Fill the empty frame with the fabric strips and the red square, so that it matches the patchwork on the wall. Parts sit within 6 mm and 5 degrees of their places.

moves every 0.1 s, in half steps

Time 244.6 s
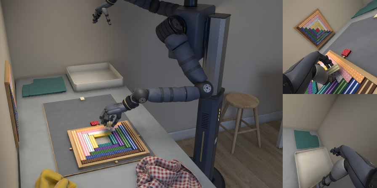C524 R439597738500600500412500548096t515488623i521606624m504606625r487607622l472604602e522575772 L461688576472596500596528503021t515472624i524436625m506436625r490459563l478460556e575648593

L466506415498460507500
L467512419498462507500
L475514436497466506500
L482512457496474504500
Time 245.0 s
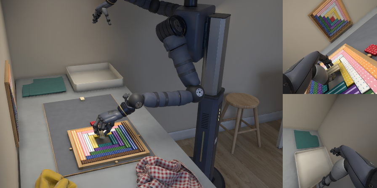C524 R439597738500600500412500548096t515488623i521606624m504606625r487607622l472604602e522575772 L454690559469595491590532528021t515472624i524436625m506436625r490459563l478460556e565656598

L491506478497484503500
L496502493
hold
hold
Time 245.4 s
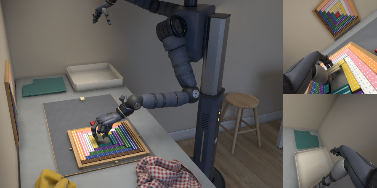C524 R439596738500600500412500548096t515488623i521606624m504606625r487607622l472604602e522575772 L453691556468594488588534534021t515472624i524436625m506436625r490459563l478460556e562658601

hold
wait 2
L500498503
hold
hold
